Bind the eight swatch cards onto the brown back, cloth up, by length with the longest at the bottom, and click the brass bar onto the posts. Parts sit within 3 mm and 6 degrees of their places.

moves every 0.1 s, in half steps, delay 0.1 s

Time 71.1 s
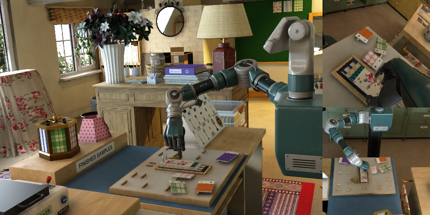C512 R516623627515599509483511402030t515515624i515578625m506544574r490540566l479539559e587554658

R609500528496416472500i500502500m500500501r500500501
R612500529500414472500i500504501m500500501r500500501l500500501e502494499
R612500529505414471500
R608502527507418474500
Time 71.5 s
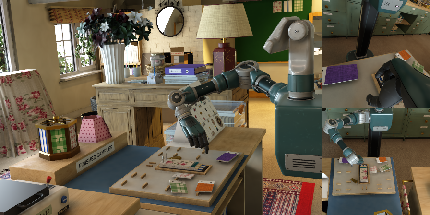C512 R539623634525595518543506410029t515517624i515577625m506544575r490540566l479539560e589555658

R594512522508434478500
R579522519508452484500
R554524513505474491500
R531522506502490496500
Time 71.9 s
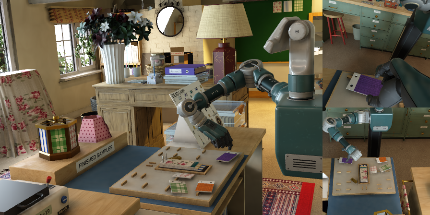C512 R559626641526590535581500441029t515516624i515578626m506544574r490540566l479539560e594555660

R513512500
R506504498
hold
hold
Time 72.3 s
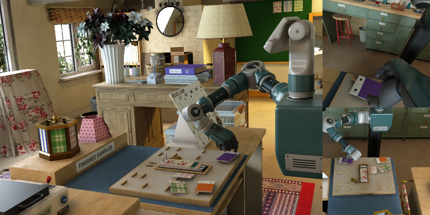C512 R563629642526589537583499445029t515516624i515578626m506544574r490540566l479539560e596556661

R499508498501500502500
R499518498501498502500
R499520498501498502500
R500516497
